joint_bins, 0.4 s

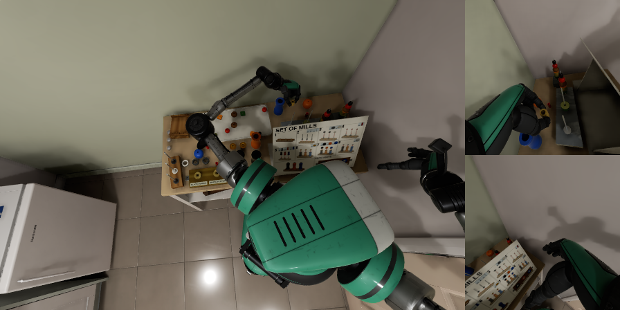R joints 23 133 38 129 130 -65 99, 328 -108 439, 16 52 -84, 87 -47 -13, 96, tips 15 -12 123, 21 106 124, 4 106 125, -13 107 122, -28 104 102. L joints 96 82 -81 104 111 -60 0, 486 298 217, -10 -30 -95, -91 41 -3, 4, tips 15 -34 124, 16 -62 125, 7 -44 68, -10 -41 61, -21 -41 55. Torso joints 276. Base. Camera -104 110 1070, 24 28 -93, 59 -80 -9

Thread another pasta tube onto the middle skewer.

129 128 129 127 129 127 128 255 128 128 128 128 128 128 128 128 128 128 128 128 128 128 128 143 81 114 104 130 123 136 0 128 128 128 128 128 128 128 128 128 128 128 128 128 128 128 127 128 128 128
